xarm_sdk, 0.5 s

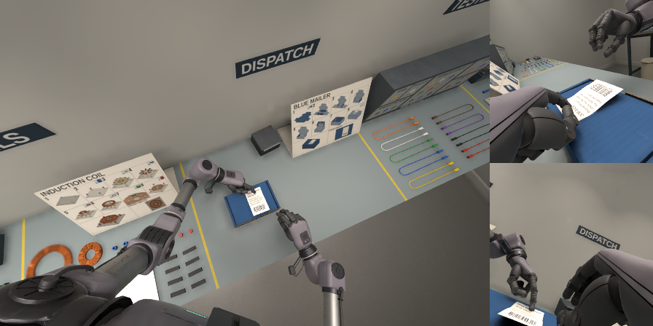R 321 -100 1010, 48 62 -62, 58 30 76, 15, tips 16 32 125, 22 62 125, 5 61 125, -11 40 66, -27 38 59. L 387 87 926, -27 -32 -91, -43 88 -18, 0, tips 32 -78 95, 27 -111 121, 5 -40 64, -11 -37 58, -27 -36 55. Base. Camera 214 15 1786, 35 10 -93, 28 -96 0
right.set_servo_cartesian([321.1, -100.4, 1010.1, 129.1, -12.4, 132.2])
right.set_gripper_position(132)
right.move_thumb(15.6, 31.7, 124.6)
right.move_index(21.8, 61.8, 125.3)
right.move_middle(5.0, 61.4, 125.4)
right.move_ring(-11.3, 40.2, 66.1)
right.move_little(-27.0, 37.5, 59.3)
left.set_servo_cartesian([387.0, 87.2, 925.8, -168.6, -22.0, -158.3])
left.set_gripper_position(0)
left.move_thumb(32.3, -77.9, 94.6)
left.move_index(26.6, -111.3, 120.8)
left.move_middle(5.0, -40.4, 64.3)
left.move_ring(-11.2, -37.2, 58.3)
left.move_little(-26.8, -36.0, 54.7)
base.move(0.0, 0.0, 0.0)

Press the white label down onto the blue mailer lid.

right.set_servo_cartesian([320.6, -105.0, 1013.9, 128.9, -12.4, 132.1])
right.set_gripper_position(134)
right.move_thumb(15.5, 30.8, 123.9)
right.move_index(21.3, 61.1, 125.4)
right.move_middle(5.0, 61.9, 125.4)
right.move_ring(-11.5, 40.2, 66.2)
right.move_little(-27.3, 37.5, 59.4)
left.set_servo_cartesian([384.5, 91.3, 922.1, -171.5, -21.9, -156.9])
left.move_index(24.1, -86.2, 125.8)
left.move_middle(5.0, -40.4, 64.2)
left.move_ring(-11.0, -37.3, 58.2)
left.move_little(-26.5, -35.3, 55.0)
base.move(-0.1, 0.1, 0.0)
